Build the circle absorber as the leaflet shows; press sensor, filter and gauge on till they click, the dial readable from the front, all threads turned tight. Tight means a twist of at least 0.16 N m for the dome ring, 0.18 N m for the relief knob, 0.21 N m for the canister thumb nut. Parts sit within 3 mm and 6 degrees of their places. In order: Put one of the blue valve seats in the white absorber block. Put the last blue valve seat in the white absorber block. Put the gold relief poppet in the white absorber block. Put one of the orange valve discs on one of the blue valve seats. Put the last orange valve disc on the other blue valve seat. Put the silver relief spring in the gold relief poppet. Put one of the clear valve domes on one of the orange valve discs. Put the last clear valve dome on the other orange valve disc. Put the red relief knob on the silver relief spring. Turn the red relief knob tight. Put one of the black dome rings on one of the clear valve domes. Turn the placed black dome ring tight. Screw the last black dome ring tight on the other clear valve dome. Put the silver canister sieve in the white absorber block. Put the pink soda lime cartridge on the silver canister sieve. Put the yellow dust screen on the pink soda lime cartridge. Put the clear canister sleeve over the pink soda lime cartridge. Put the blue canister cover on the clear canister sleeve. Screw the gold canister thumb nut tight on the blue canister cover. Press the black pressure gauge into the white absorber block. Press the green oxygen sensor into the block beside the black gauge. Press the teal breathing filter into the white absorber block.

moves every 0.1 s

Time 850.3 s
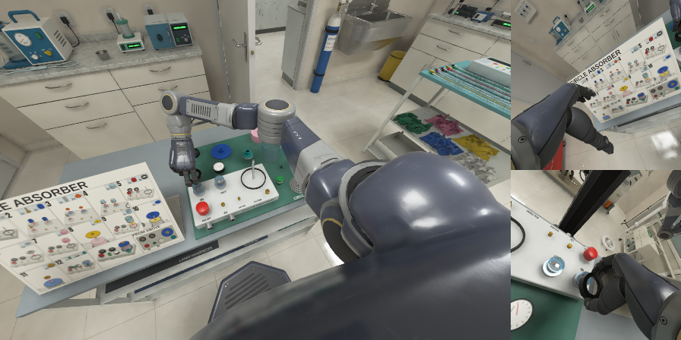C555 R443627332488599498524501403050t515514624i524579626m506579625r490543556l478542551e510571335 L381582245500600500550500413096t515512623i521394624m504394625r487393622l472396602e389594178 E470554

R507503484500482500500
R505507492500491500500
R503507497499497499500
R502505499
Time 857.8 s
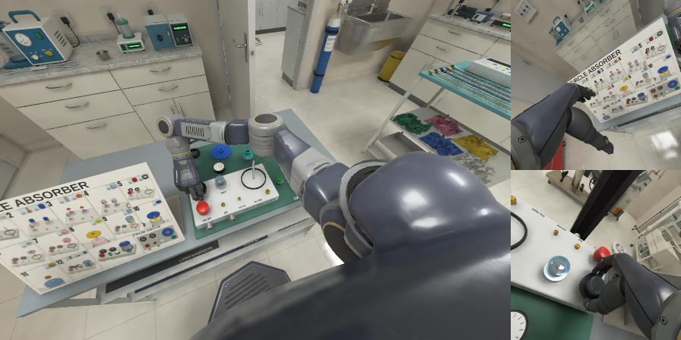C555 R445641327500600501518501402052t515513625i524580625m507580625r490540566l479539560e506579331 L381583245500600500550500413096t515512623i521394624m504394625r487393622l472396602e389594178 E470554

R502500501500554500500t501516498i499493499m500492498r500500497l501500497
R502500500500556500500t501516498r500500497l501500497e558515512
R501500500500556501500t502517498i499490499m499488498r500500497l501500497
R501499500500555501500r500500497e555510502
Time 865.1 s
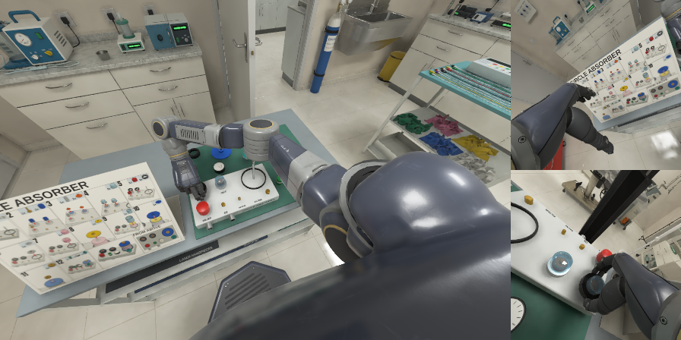C555 R445641327500600500537500407053t515512625i524580625m506580625r490540566l479539559e502581329 L381583245500600500550500413096t515512623i521394624m504394625r487393622l472396602e389594178 E470554

R502501500501541500500t500507499i500497499m500498499r500500499l500500499
R502501501500553500500t501514498i499494499m500495498r500500497l500500497e552521513
R502500500500556501500t502517497i499493499m500492498l501500497
R502499500500556501500t503515498i499492500r500500497l501501497
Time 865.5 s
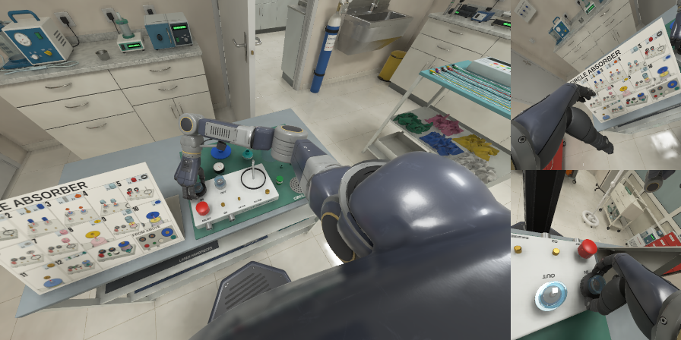C555 R445641327500600501461501408050t514515624i524580625m506580625r490540563l479539557e522589333 L381582245500600500550500413096t515512623i521394624m504394625r487393622l472396602e389594178 E470554

R501499500500556501500t503516498i499490499m500490499r500500497e554521497
R501499500500555500500l500500498
R502499499500554500500r500500497l500500498
R502500500500551501500l500500498e529524483
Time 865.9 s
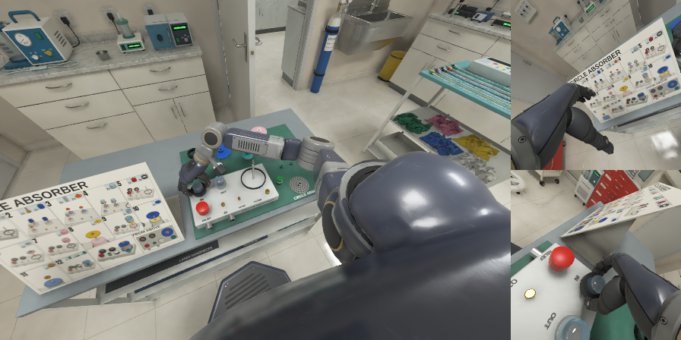C555 R445641327501600500406501465050t515515624i524580625m507580625r491540559l479540554e542597331 L381582245501600500550500413096t515512623i521394624m504394625r487393622l472396602e389594178 E470554

R502500500500548501500
R502499500500547500500r499501498l500501498
R501499500500548500500
R501499500501549501500
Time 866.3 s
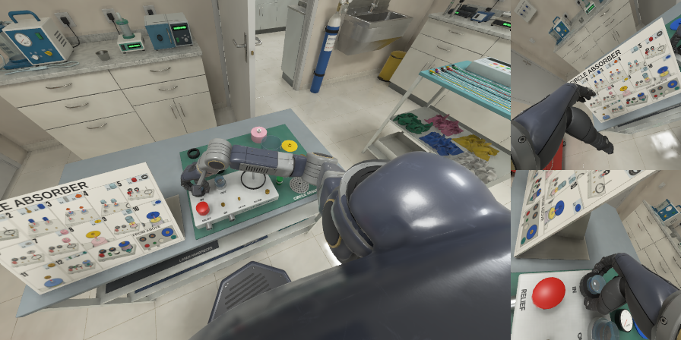C555 R445641327500600499406501535050t515515624i524579625m507580625r490541557l479541552e546607324 L381582245500600500550500413096t515512623i521394624m504394625r487393622l472396602e389594178 E470554

R501499500501551500500r500501499l500501499
R501499500501550500500
R501498500501533501500
Rt501515498i499491499m499492498r500502499
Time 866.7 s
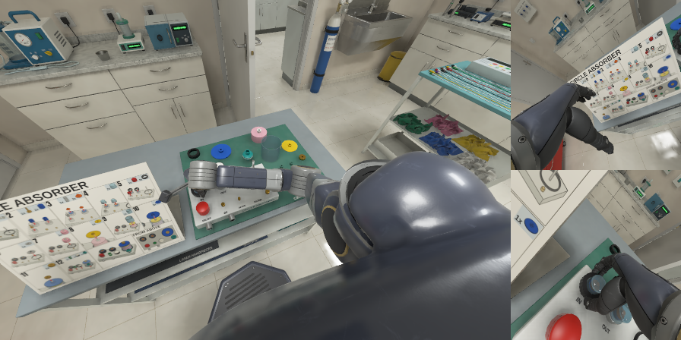C555 R445641327499600500441499581050t516514624i524579625m507579625r490541556l478542551e536614318 L381583245501600500550500413096t515512623i521394624m504394625r487393622l472396602e389594178 E470554

hold
R502498500500500500500t501515498i499492499
hold
Rt500511499i499494500m500495499
Rt500504500i500498500m500498500
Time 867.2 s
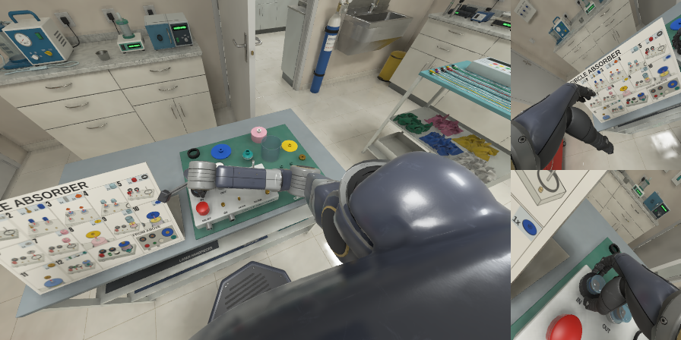C555 R445641327500600500441500581050t516514624i524579626m506579625r490543556l478542551e535614318 L381582245500600500550500413096t515512623i521394624m504394625r487393622l472396602e389594178 E470554

R502498500500496500500t500499500i500501500m500501500
R502498500500477500500t500498500i500502500m500502500e518492508
R501499499500456500500t500497500i500503500m500503500
R501499499500449500500m500503500
